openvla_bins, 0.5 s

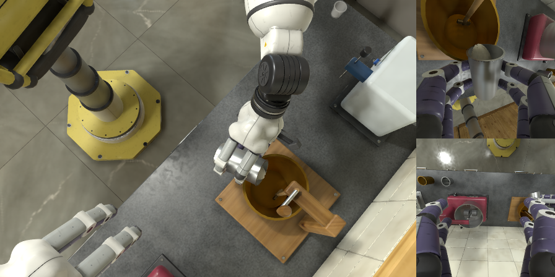R -227 235 559, 0 21 98, 64 -75 17, 202, tips 29 -117 235, 29 116 235, -29 116 235, -29 -116 235. L 91 71 965, -20 61 76, -55 57 -61, 61, tips 30 43 234, 29 -44 234, -29 -47 234, -29 46 234. Camera 1995, 0 -21 -98

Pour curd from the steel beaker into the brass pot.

128 128 128 128 128 128 255 128 128 128 128 128 128 128 128 128 128 128 128 129 128 125 136 113 131 59 128 128 128 128 128 128 128 128 128 128 128 128
